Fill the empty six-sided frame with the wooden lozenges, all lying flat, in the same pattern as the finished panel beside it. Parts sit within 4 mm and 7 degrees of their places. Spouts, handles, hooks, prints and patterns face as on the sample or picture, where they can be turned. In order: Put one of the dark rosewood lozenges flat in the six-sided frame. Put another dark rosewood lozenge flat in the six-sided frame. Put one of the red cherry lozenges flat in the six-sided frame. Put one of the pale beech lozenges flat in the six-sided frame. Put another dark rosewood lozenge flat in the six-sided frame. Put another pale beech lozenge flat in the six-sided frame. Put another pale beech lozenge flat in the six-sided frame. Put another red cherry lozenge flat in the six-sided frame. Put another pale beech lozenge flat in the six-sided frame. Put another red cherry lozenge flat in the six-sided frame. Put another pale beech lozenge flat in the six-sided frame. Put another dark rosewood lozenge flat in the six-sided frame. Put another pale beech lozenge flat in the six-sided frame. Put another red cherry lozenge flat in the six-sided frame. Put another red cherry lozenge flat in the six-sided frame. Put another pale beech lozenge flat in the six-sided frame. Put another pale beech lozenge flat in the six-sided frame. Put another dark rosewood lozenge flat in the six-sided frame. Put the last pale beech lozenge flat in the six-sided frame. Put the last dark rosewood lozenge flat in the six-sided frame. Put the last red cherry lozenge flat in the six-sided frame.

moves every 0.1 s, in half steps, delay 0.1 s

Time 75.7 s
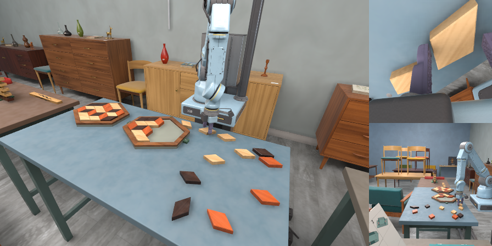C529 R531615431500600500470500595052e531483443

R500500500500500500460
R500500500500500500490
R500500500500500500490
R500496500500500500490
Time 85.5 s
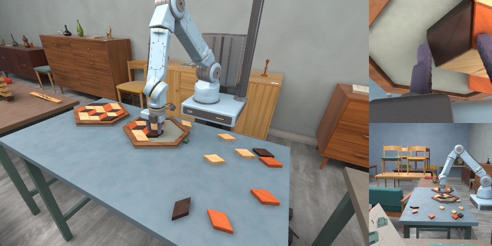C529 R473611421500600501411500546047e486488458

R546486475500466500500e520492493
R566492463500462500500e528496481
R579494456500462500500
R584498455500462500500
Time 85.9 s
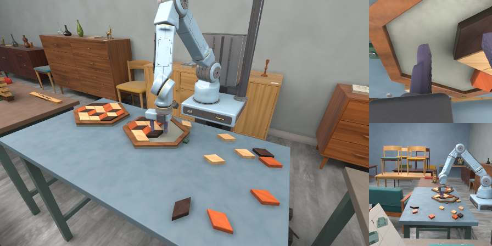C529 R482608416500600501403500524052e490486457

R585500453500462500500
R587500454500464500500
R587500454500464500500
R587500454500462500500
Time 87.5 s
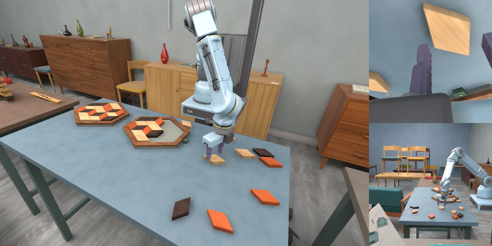C529 R535612388499600501421500439052e513496433

R500530500499498497460
R500522500499498497460
R499506502500500500460
R501500503500500500460
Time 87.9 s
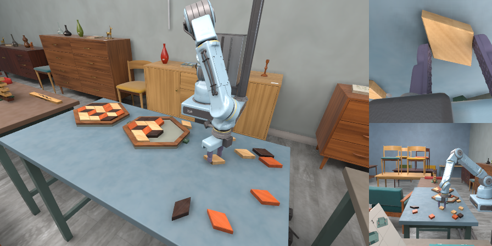C529 R535616388501600500422501438042e513498431

R500500500500500500490
R498500499500500500490
R500496500500500500490
R500476500e492488511
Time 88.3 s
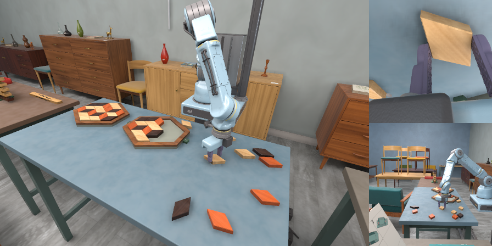C529 R535616388501600500422501438041e513498431

R495458502500502500500e488476523
R476454510e483470532
R457464520500504500500e474472536
R437476527e461476538
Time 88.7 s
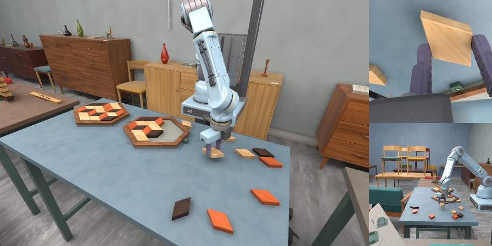C529 R531608389500600500421500439041e510494436

R422488535500504500500
R414496537500504500500
R414500537500504500500
R413500539502504501500
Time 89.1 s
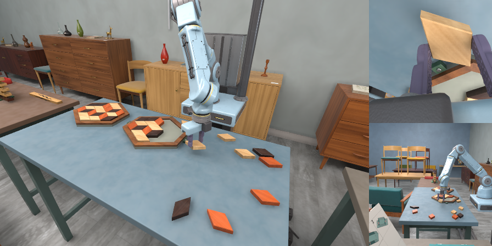C529 R514605397501600500419500442041e501489444

R413500539
R413500539500504500500
R414500537
R414500537500504500500
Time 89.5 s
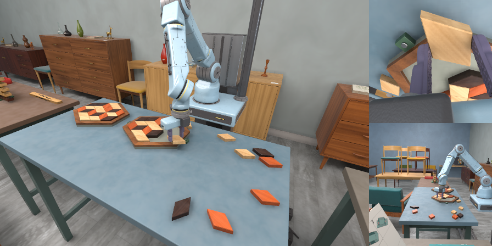C529 R495605405501600500417501444041e491488453

R418502537500504500500
R430506532500504500500
R441508525
R459508516499504502500
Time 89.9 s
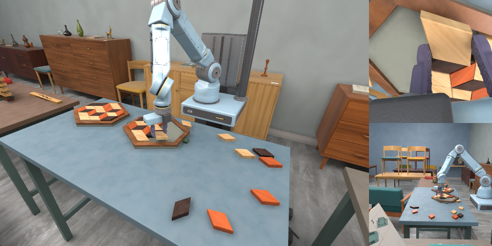C529 R478606413501600500416501446041e482488461

R475508512
R490506506
hold
hold
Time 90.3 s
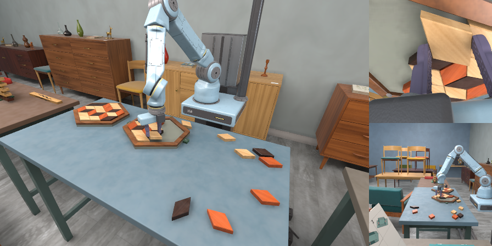C529 R473608415500600500415500447041e479489463

hold
R500508500
R500514500503500499500
R498514504
R495510504500500500500
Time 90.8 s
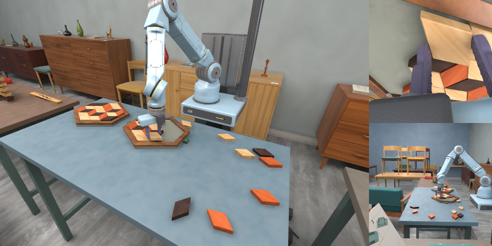C529 R473609415501600500415501447041e478491461

R498510504
R499512502500500500510
R500508500500500500505
hold
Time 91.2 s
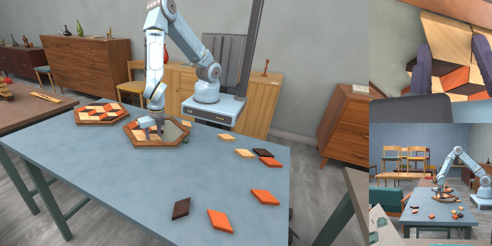C529 R473612416501600501415501447041e477492461

hold
hold
hold
R505472503
R511448506e510470535
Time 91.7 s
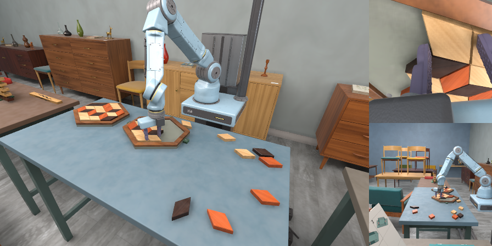C529 R473612416501600500415501447047e477492460

R508462507e506478526
hold
R499500497
hold
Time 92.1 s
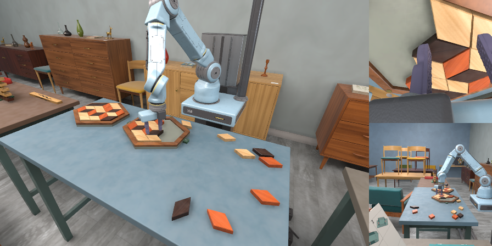C529 R474605417500600500415501447047e479488465

B500501500
B500508500
B500522500
R503500499 B500537500
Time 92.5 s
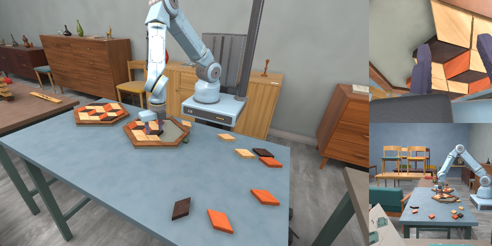C529 R475605416501600500415501447047e480488464

B500548500
B500552500
B500550500
B500543500
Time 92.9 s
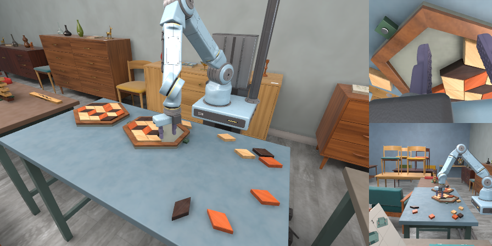C529 R492605407501600500415501447047e497488456

B500532500
B500516500
hold
hold
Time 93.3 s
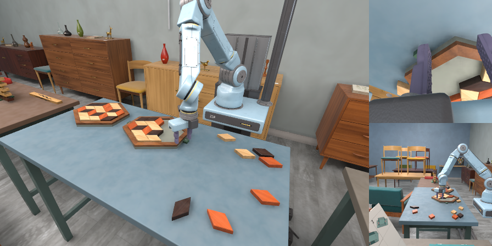C529 R505605400500600501415501447047e510488449

hold
hold
hold
R504500484500496500500
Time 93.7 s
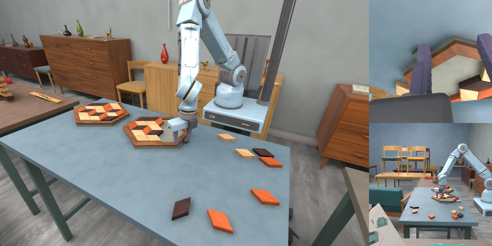C529 R504605400501600500415501447047e509488449

R510500465500492500505
R518502446500486500500
R521504432500480500500
R524506418500476500500
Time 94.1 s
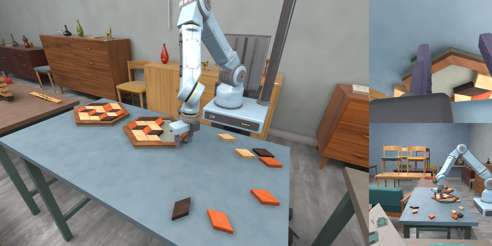C529 R507605393501600500418501442052e510490445

R528508411500476500500
R529508409500476500500
R527508408500476500500
R527508408499476502500
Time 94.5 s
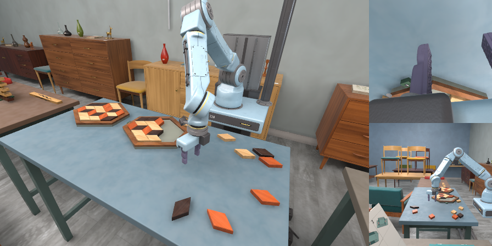C529 R513606374501600501430501428052e511498433

R528510406499478502500
R529510409498478499500
R527512408498476499500
R527512408500476500500
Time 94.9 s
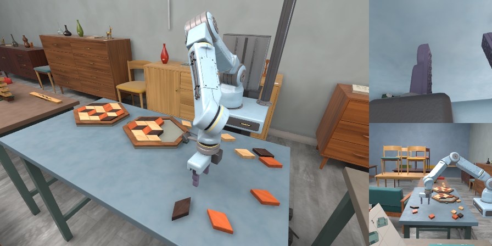C529 R519609354500600501444501417052e515510420

R527512412500476500500
R522510426499476502500
R519508440497478501500
R512506457498482499500
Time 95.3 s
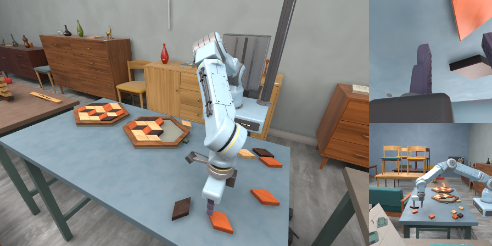C529 R524611335500600501461501408052e522524408

R507504474500486500500
R504502489
R502500496500498500500
R498500499
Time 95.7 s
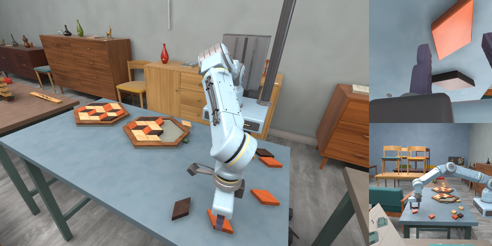C529 R527612328500600501471501404052e526530404

hold
R500502500
R500514500
R500526500
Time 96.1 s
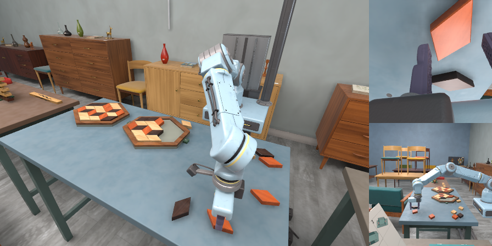C529 R527613328500600501471501404052e526530404

R500522500
hold
R500500500
R500500500499500502460
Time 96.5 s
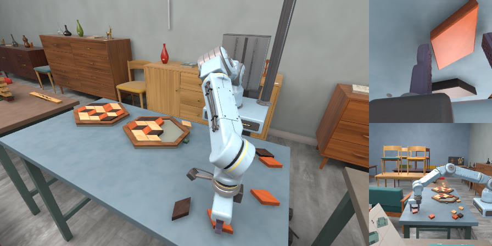C529 R527616328500600501471501404052e526533403

R500500500499500502460
R500500500498500499460
R500500500500500500460
R500500500500500500490
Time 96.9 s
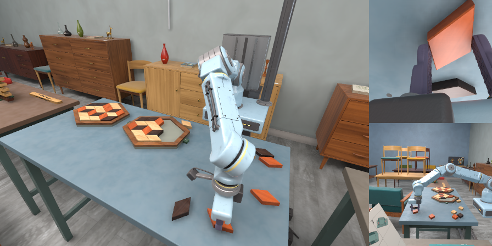C529 R526616328500600500471500404042e526532403

R501500498500500500490
R500496500500500500490
R499478502500502500500
R496458507500506500500
